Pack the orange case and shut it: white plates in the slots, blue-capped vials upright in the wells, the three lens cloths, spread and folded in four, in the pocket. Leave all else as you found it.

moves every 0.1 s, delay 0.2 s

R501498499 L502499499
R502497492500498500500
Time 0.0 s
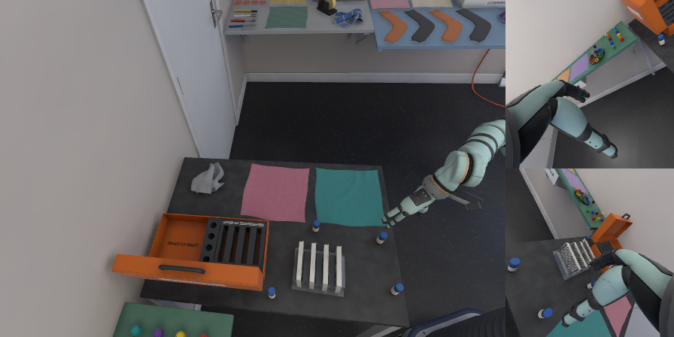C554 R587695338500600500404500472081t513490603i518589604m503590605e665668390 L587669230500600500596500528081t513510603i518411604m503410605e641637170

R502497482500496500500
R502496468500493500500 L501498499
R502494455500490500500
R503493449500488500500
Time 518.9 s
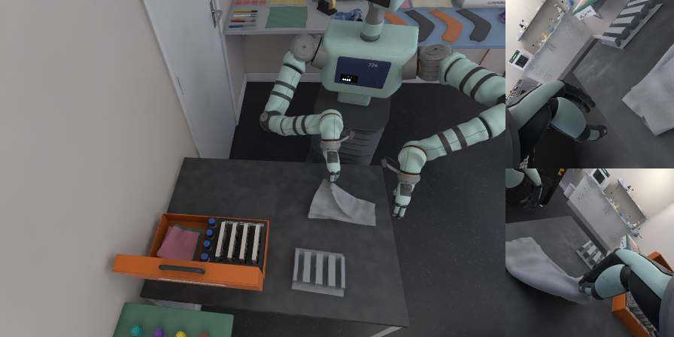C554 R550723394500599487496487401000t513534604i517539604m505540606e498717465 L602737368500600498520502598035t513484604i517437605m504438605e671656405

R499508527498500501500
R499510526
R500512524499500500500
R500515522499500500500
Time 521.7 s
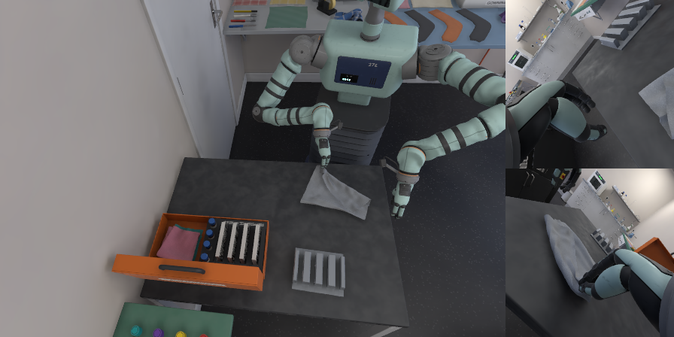C554 R550743423499598480496480402000t512535604i518540605m503541606e490729491 L600737369500600498522502597031t513482604i517439605m504438605e669656404

R500508501503500500500t501482501i500517500m500514499 L481501508500507500500t500503500i500498500m500500501
R500508501503500500500t500490500i500511499m500510499 L481502508500507500500m500500501
R500507501503500500500 L482504508500506501500t500505501
R499505501 L482506508500506501500
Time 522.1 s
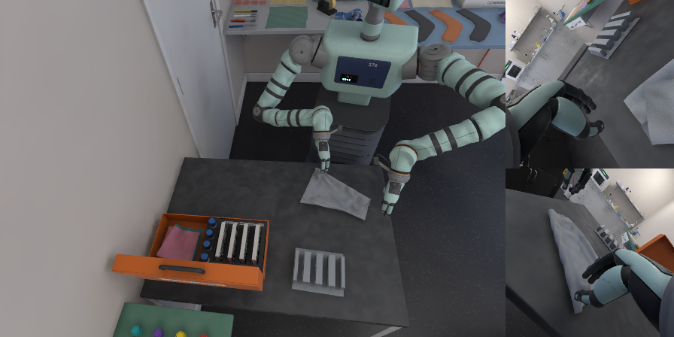C554 R550747423499599484496484401026t513519605i518558605m503558605e491729491 L593738372500600498531502595025t513478603i517442605m504440605e666657403

R500502500502500500500 L484509508499505500500e486507496
R500501500 L485510507499504500500m500500499e485507496
R500500501501500500500 L487510506500504500500
R500500501501500500500 L490510506500504500500
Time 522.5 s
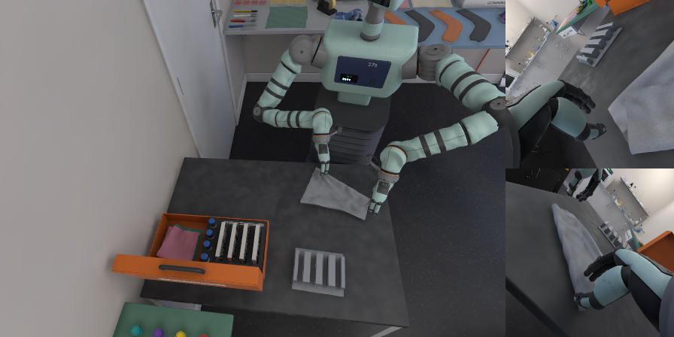C554 R550749422499599488496488401032t512517604i518561605m503562605e491729491 L586742375500600498538502592030t513482604i517439605m504439606e660660401

R500499501501500499500 L493506505
L495504504500502501500
hold
hold
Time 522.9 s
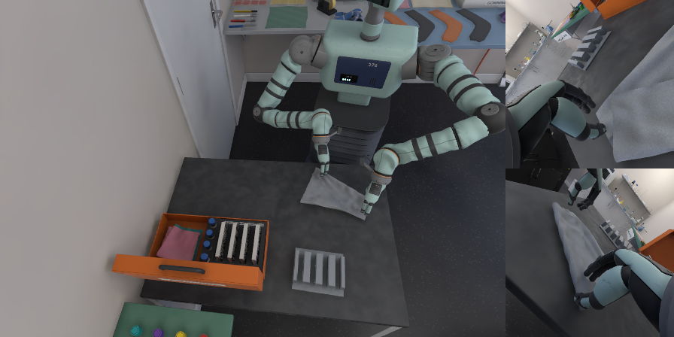C554 R550750423500599489496489401032t512517604i518561605m503562605e491729491 L581747377499600498543502590030t513482604i517439605m504439605e655664400

hold
R500491500501501501500
R498483498502501500500e502497489
R494479493503502500500e500493485
R490478486503503500500e500491482
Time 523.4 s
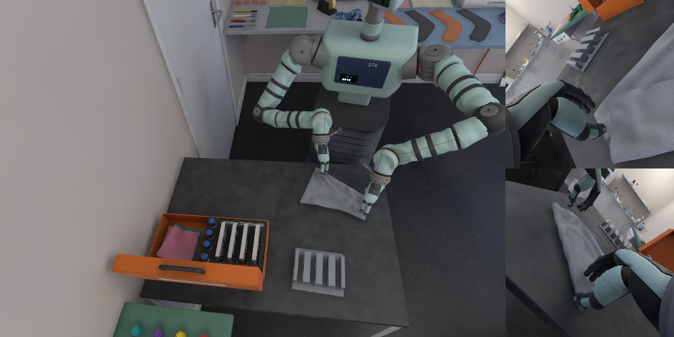C554 R549748423500600490495491401032t512517604i518561605m503562605e491729489 L581747377499600498543502590030t513482604i517439605m504439605e656664400

R486482479502505500500
R483490474502506500500 L500499501
R483495472502507500500
R483498472502507500500
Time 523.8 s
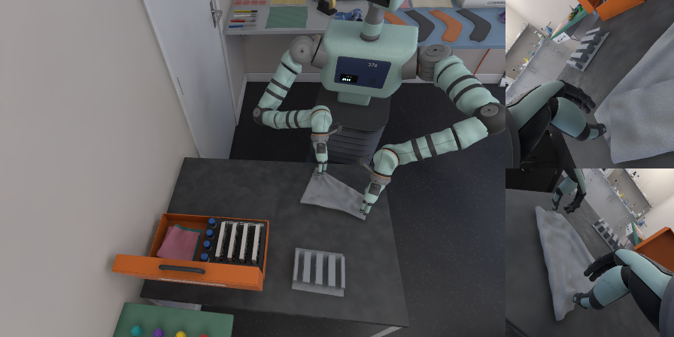C554 R544740415500600495489495401032t512517604i518561605m503562605e491725482 L581747377499600498543502590030t513482604i517439605m504439605e656664400

R483503473501506500500
R484509474500505500500
R486511478499505500500
R489511482499505500500
